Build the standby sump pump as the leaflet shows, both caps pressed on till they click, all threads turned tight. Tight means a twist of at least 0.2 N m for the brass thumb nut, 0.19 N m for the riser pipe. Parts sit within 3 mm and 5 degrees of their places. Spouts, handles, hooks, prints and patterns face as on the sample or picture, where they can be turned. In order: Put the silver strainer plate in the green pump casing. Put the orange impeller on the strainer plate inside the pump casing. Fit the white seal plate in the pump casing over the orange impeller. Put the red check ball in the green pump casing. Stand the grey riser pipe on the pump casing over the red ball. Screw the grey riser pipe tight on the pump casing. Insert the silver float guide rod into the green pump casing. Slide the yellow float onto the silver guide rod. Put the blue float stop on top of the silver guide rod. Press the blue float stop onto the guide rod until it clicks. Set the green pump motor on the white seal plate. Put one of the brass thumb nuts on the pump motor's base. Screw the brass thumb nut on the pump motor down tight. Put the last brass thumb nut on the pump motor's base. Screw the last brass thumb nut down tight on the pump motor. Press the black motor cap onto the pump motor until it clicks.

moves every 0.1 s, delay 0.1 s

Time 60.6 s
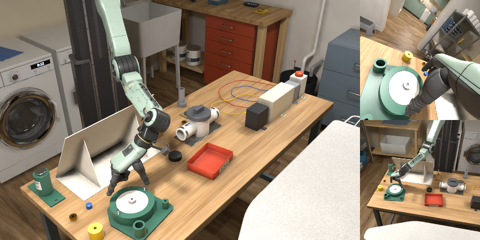C532 R456717494497600499409497459081t520487648i519623649m508552590r487549579e450647589

hold
hold
hold
hold
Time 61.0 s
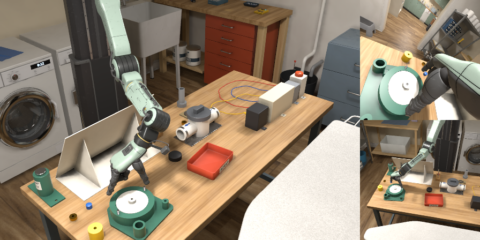C532 R456717494497600499409497459081t520487648i519623649m508552590r487549579e450647589

hold
hold
hold
hold
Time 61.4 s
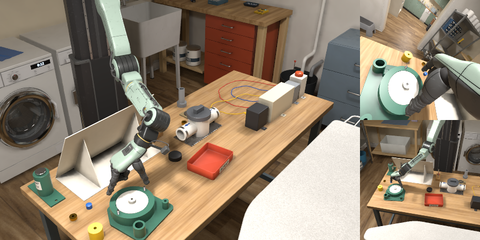C532 R456716494497600499409497459081t520487648i519623649m508552590r487549579e450647589

hold
hold
hold
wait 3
R507491505500496499500t500507501i500496501
